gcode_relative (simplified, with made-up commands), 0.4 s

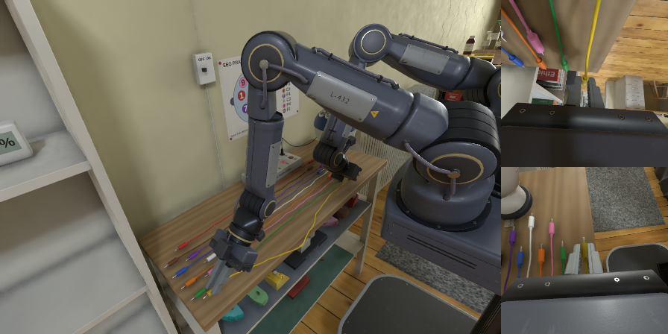R 357 -68 48, -2 -72 -70, -100 3 -1, 10. L 365 547 47, 1 72 -70, -100 0 -2, 10. Base. Camera -2 703 577, 66 -56 -50, -68 -73 -9

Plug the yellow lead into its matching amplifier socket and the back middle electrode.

T1 G91 G1 X-3.6 Y16.7 Z72.9 A10.5 B0.1 C-5.8 S0.0
T2 G91 G1 X37.1 Y-60.3 Z50.4 A-12.2 B-3.5 C4.9 S0.0
